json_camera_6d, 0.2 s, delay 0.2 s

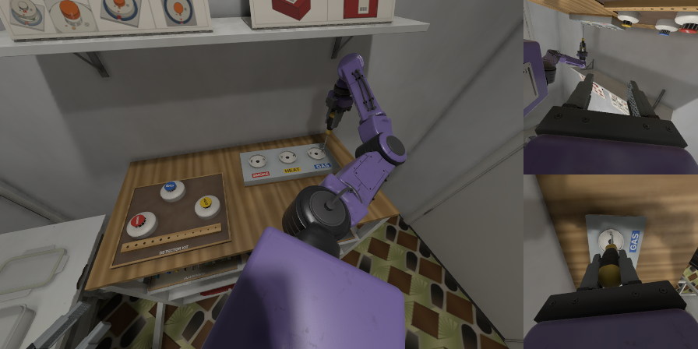R 303 -225 755, 0 66 75, 39 70 -60, 30. L -344 290 349, 46 -63 62, -89 -34 30, 60. Base. Head -62 49. Camera 647, 0 -66 -76
{"right": {"position": [0.303, -0.225, 0.755], "rotation": [0.923, -0.288, 0.255, 0.385, 0.698, -0.604], "gripper": 0.030}, "left": {"position": [-0.344, 0.290, 0.349], "rotation": [-0.021, 0.694, 0.719, -0.889, -0.343, 0.304], "gripper": 0.060}, "base": [0.000, 0.000, 0.000], "head": [-1.091, 0.856]}

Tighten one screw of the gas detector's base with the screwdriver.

{"right": {"position": [0.305, -0.220, 0.765], "rotation": [0.974, -0.172, 0.149, 0.228, 0.735, -0.639], "gripper": 0.020}, "left": {"position": [-0.344, 0.290, 0.349], "rotation": [-0.021, 0.694, 0.720, -0.889, -0.343, 0.305], "gripper": 0.060}, "base": [0.000, 0.000, 0.000], "head": [-1.090, 0.856]}
